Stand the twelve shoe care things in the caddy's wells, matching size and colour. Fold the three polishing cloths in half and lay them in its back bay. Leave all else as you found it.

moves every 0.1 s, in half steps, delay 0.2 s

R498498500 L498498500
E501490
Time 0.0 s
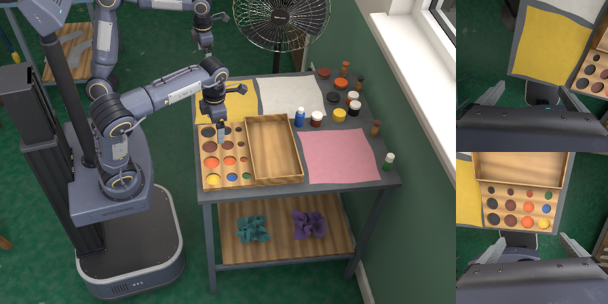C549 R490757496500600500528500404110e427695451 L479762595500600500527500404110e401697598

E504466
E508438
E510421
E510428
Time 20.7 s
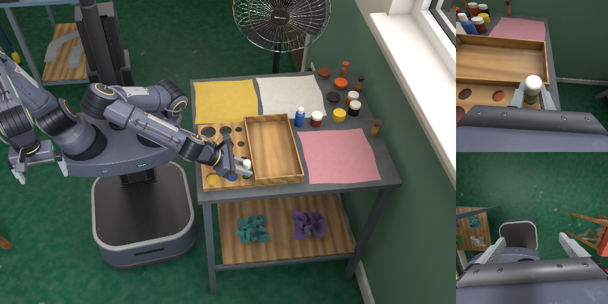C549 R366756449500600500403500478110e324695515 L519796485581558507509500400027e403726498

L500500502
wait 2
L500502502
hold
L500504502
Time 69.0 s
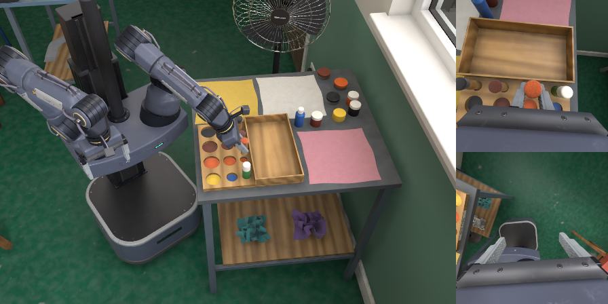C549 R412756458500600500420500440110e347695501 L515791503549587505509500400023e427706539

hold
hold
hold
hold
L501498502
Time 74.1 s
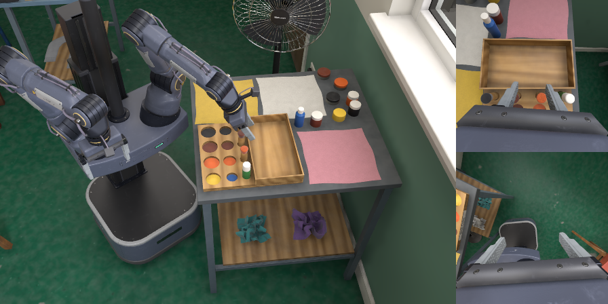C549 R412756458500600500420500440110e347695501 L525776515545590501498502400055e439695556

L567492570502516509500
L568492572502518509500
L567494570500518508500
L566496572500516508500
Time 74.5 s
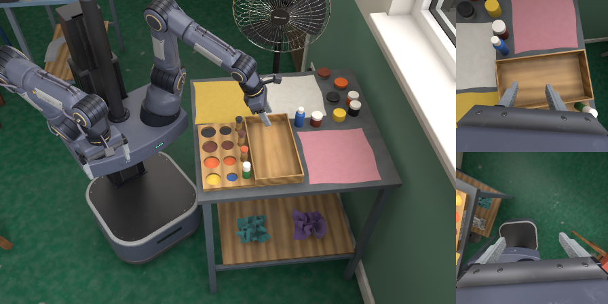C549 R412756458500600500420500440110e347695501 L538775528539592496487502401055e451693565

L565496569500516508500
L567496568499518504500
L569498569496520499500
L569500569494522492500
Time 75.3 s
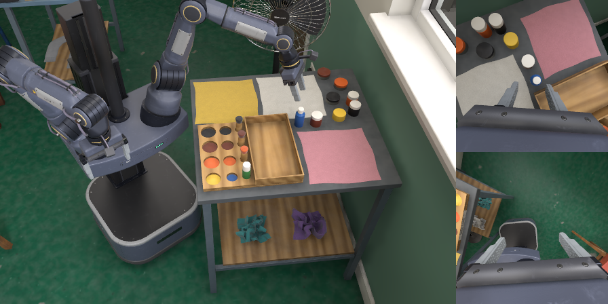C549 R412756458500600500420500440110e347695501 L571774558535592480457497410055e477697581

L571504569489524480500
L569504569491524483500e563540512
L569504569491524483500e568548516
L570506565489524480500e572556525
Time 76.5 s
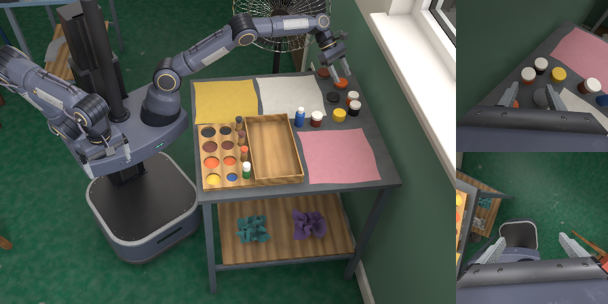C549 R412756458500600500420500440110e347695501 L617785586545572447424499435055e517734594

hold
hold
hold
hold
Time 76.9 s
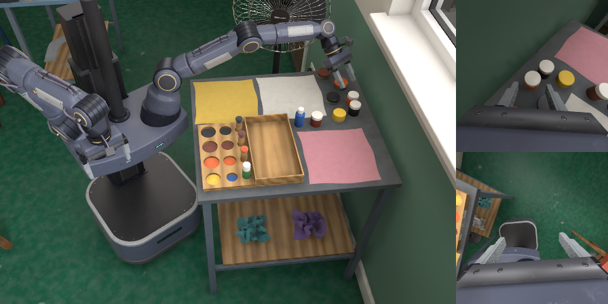C549 R412756458499600500420500440110e347695501 L620788585545572447424500435055e519737594

hold
L496496501
hold
L496496499
hold
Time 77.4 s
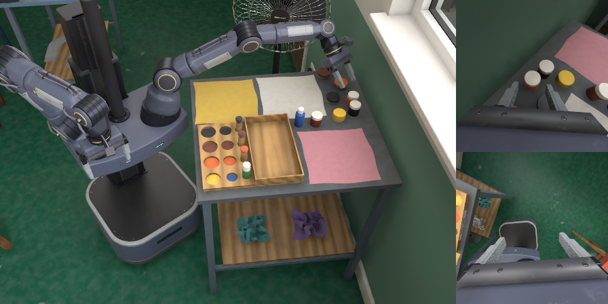C549 R412756458499600500420500440110e347695501 L620788585545572447424500435055e518737594

hold
L501502498
L504510493
L508518486
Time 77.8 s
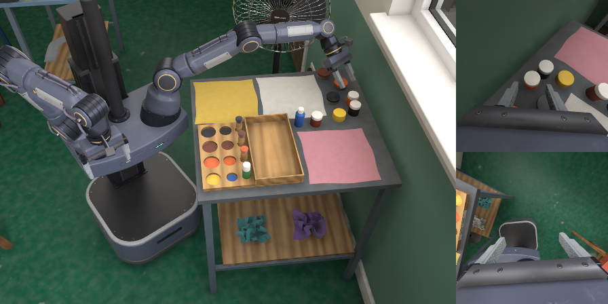C549 R412756458499600500420500440110e347695501 L620788585545572447424500435055e518737594

L511524483
L514528481
L514528481
L514526481
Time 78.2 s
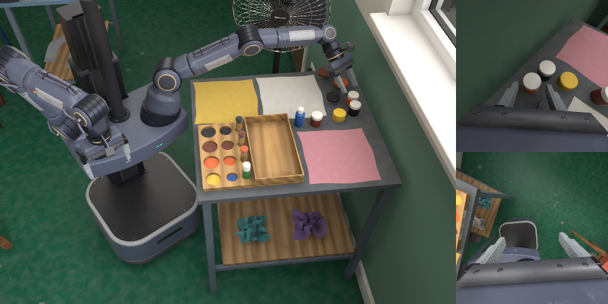C549 R412756458499600500420500440110e347695501 L622793582545572447424500435055e520740593

L511522483501500498500
L508516488
L505510491
hold
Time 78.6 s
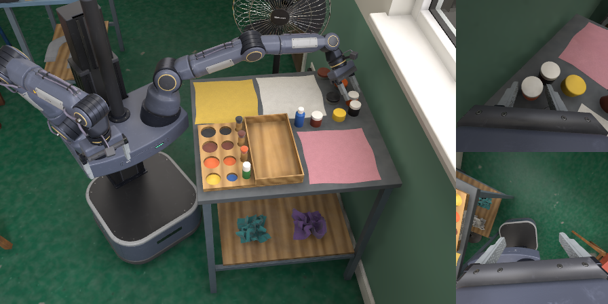C549 R412756458499600500420500440110e347695501 L625799578545572447424500435055e522746592

L500500500
hold
hold
L496496501500500500496
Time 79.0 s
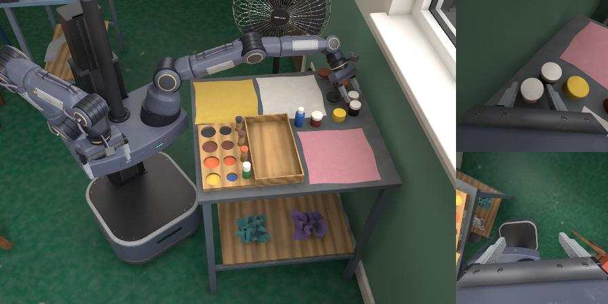C549 R412756458499600500420500440110e347695502 L626800577546572447424500435055e523748592

hold
hold
L498498499498500499496
hold
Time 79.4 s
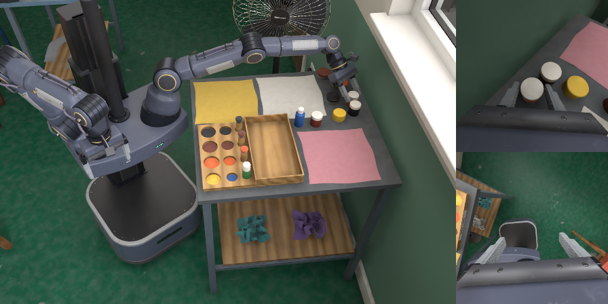C549 R412756458499600500420500440110e347695502 L626800577545572447424500435051e523748592

L498498501500500500496
hold
L498496501500500500496
hold
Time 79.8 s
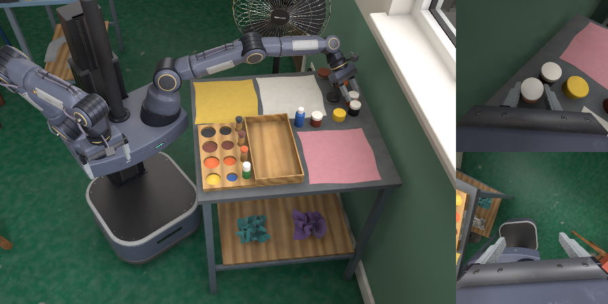C549 R412756458499600500420500440110e347695501 L626800577545572447424500435043e523748592

L498496499501500498496
hold
hold
hold
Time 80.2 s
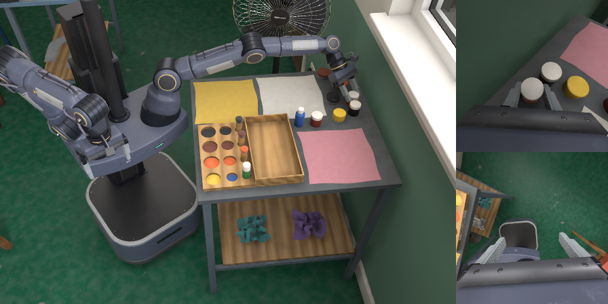C549 R412756458499600500420500440110e347695501 L626800577546571447424500435042e523748592

L492478500
L487458500
L479434500500500500500
L472422496500498500500
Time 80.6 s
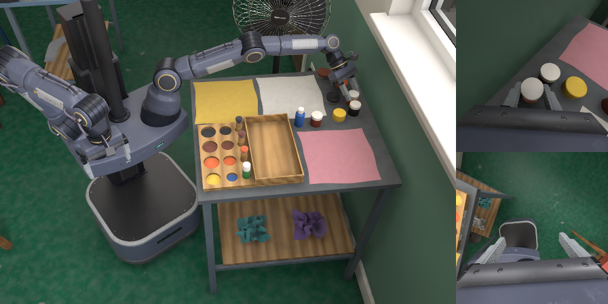C549 R412756458499600500420500440110e347695502 L625797577546571447424501435042e523747592

L455422482500492500500e457408469
L440438470500486500500
L430460461500480500500
L422476452500476500500
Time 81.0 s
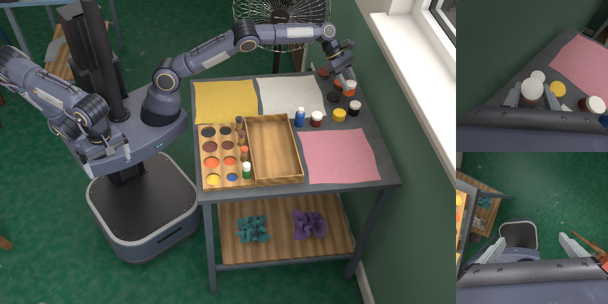C549 R412756458499600500420500440110e347695502 L618783575548571449427501432042e516732588

L419488451499476502500
L415488448499476502500
L419488449501476502500
L418488446499476502500
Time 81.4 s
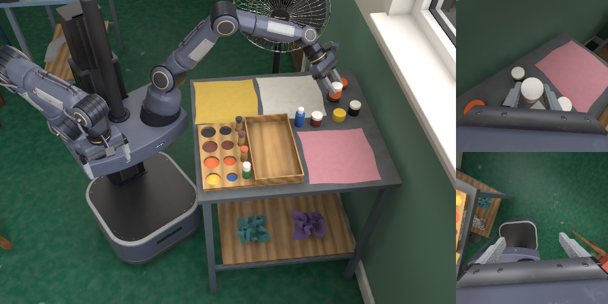C549 R412756458499600500420500440110e347695501 L602778565556571458440500420042e498710582

L421488449500476500500
L423488450500476500500
L427490451500478500500e437472481
L431490452500480500500e442480470
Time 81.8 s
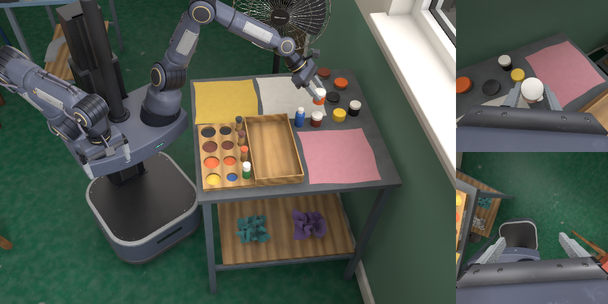C549 R412756458499600500420500440110e347695501 L585776554563571469456501410042e481699582

L429492452499480502500e437484452
L426492447499482502500e425490428
L420492445500484500500e416496417
L417492444501484498500
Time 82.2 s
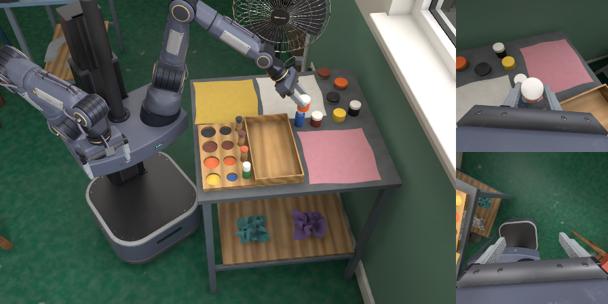C549 R412756458499600500420500440110e347695501 L569775545566572479470500405042e466694576

L418494446500486500500
L418498446500486500500
L420500447500486500500
L418500444500486500500
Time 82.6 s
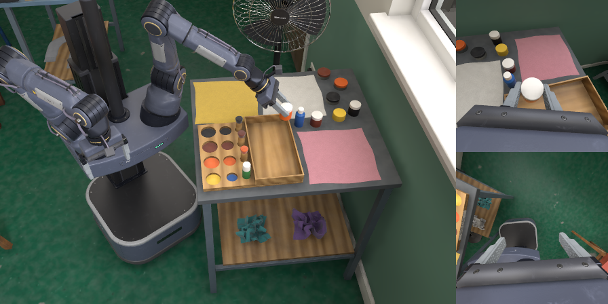C549 R412756458499600500420500440110e347695501 L552774533569572487481501402042e447694559

L418502446500488500500
L418502446500488500500
L420502447499486502500
L420502447499486502500
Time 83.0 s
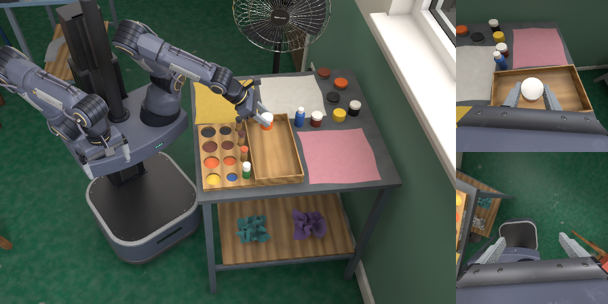C549 R412756458499600500420500440110e347695501 L534774522570571494491501400042e425703545

L418500446500488500500
L419500449500488500500
L423510450500488500500
L432530455500488500500
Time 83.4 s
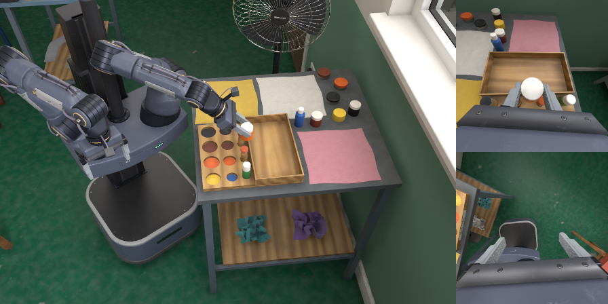C549 R412756458500600500420500440110e347695501 L516775510570571501501501400042e405716538

L451550469499492502500
L475566486
L496564499e496530480
L501554502e497526480
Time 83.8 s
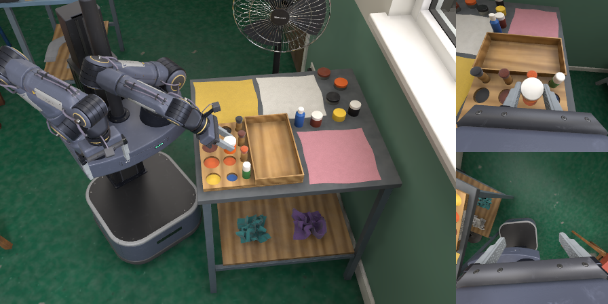C549 R412757458500600500420500440110e347695501 L503782502570571507509501400042e394728535

L501532502500500500500e499514489
L499514504e501504496
hold
hold
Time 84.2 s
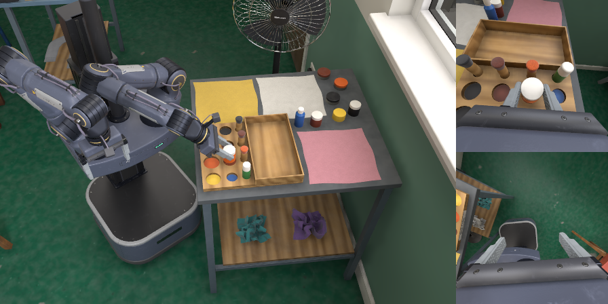C549 R412757458500600500420500440110e347695501 L503793502570572507509501400042e393733531

hold
hold
L501498502
L503498503
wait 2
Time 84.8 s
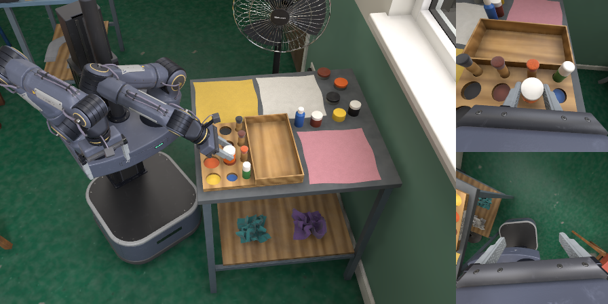C549 R412756458500600500420500440110e347695501 L503793502569572507509501400042e394733531

hold
L501502502
L501504502
L501508504
L501510504498500499500
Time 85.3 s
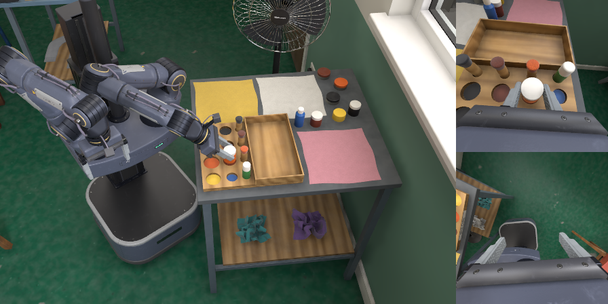C549 R412756458500600500420500440110e347695501 L504793502569572507509501400042e394733531

L499510502
L499510502
L499510502
L499510502
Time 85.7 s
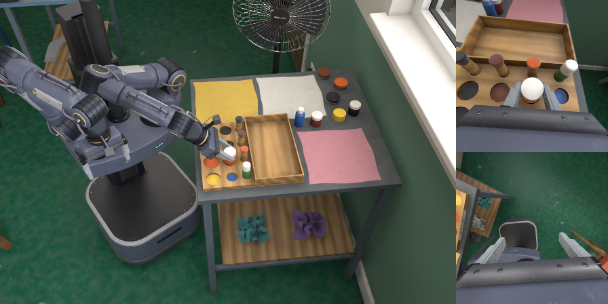C549 R412756458500600500420500440110e347695501 L504795502570571506509500400042e394734530

L499506502
L501504502
hold
hold
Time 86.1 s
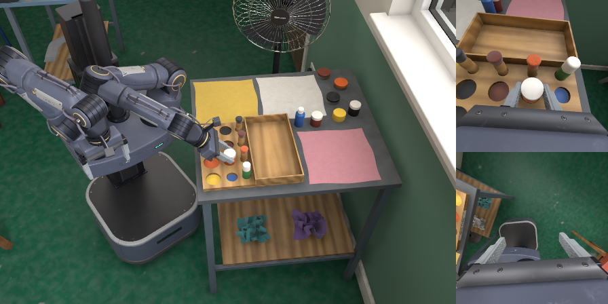C549 R412756458500600500420500440110e347695501 L503797502570572506509500400042e394735530

hold
L499498502500500500514
hold
hold
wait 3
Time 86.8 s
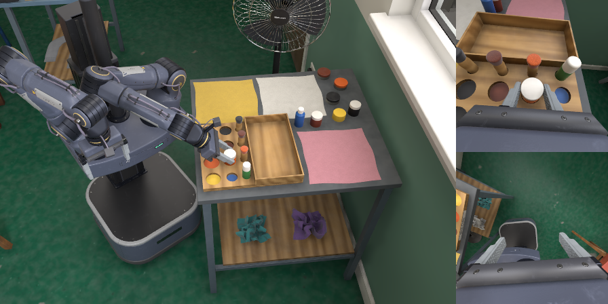C549 R412756458500600500420500440110e347695501 L504798502570572506509500400052e394735530

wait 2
L497480503500500500505
L493458502
L489432501
L491418503
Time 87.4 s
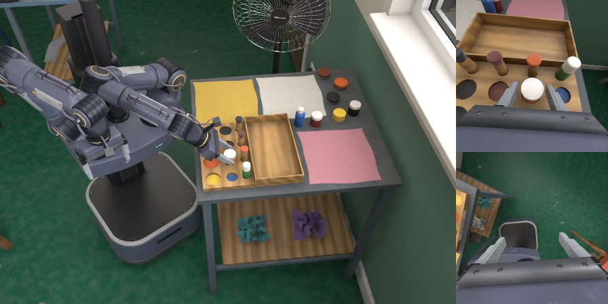C549 R412757458500600500420500440110e347695501 L503796502570571506509500400056e394734530

L508416515
L533428529499502502500
L562456544500504506500
L578484552500504506500
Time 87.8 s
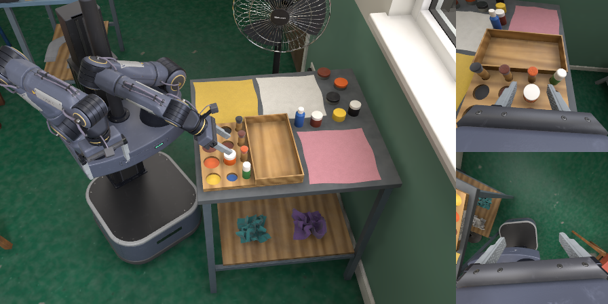C549 R412756458500600500420500440110e347695501 L502780503570572506509500400061e393728536

L585496557500504506500
L585498559500504506500e582450504
L585496559500504506500e586454507
L582496556498504506500
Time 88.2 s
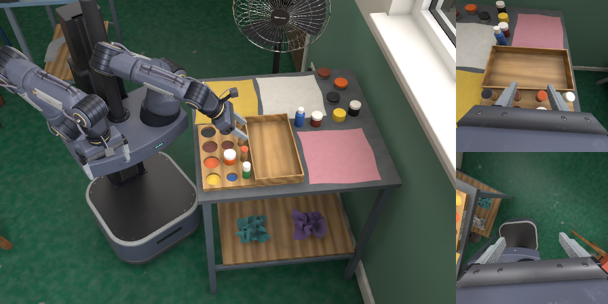C549 R412757458500600500420500440110e347695501 L518775513566575504506501400061e407715537

L585496557498506506500
L585498557500506506500
L583498556500504506500
L583500556500504506500
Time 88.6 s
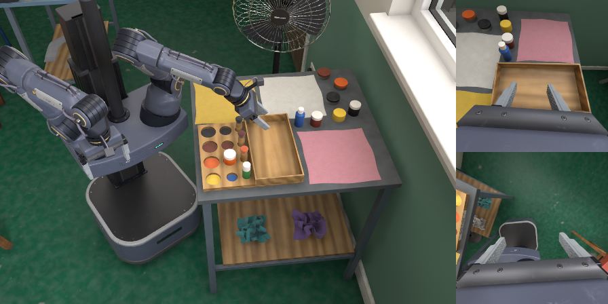C549 R412756458500600500420500440110e347695501 L537774524562578502502501400061e427705540

L585500557500504506500
L583500556498504506500
L583500556498504506500
L583502556500506506500
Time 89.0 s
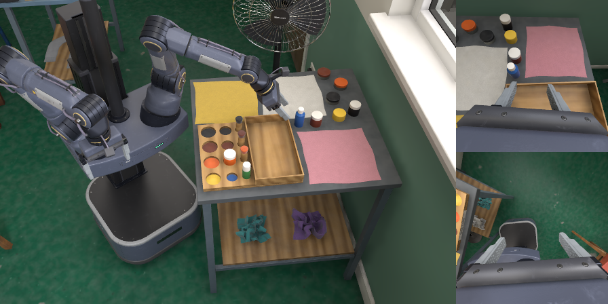C549 R412756458500600500420500440110e347695502 L555775535558582500498501400061e448700547

L582502556500506506500e586514526
L582502556498504506500
L583504556498504506500
L582504556501504504500
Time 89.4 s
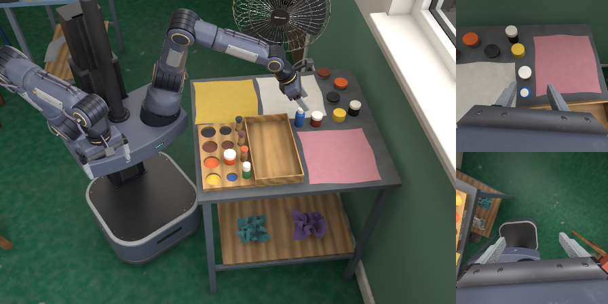C549 R412756458500600500420500440110e347695502 L574775547554584498495501400061e468700554

L582504556501504504500
L582506554500504506500
L583510550498504506500
L586518542499504504500
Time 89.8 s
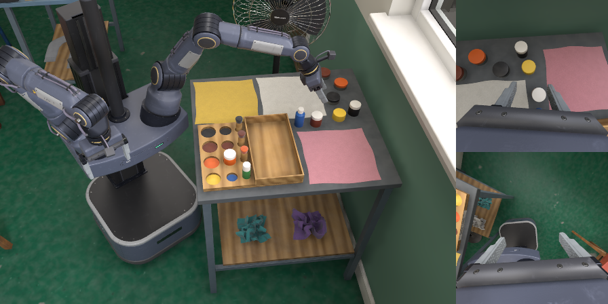C549 R412756458500600500420500440110e347695502 L595777559549587496491501400061e492710560

L577528527499502502500
L566534511
L550532500
L534522498
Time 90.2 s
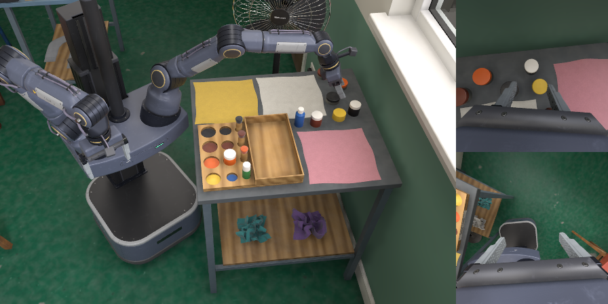C549 R412756458500600500420500440110e347695502 L610781566546589495489500401061e506722564

L517510499
hold
hold
hold
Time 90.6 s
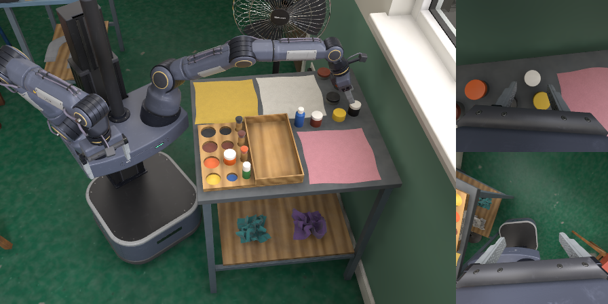C549 R412756458500600500420500440110e347695502 L619787566546589495489500401061e513732565

hold
hold
L496496499
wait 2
L498496501
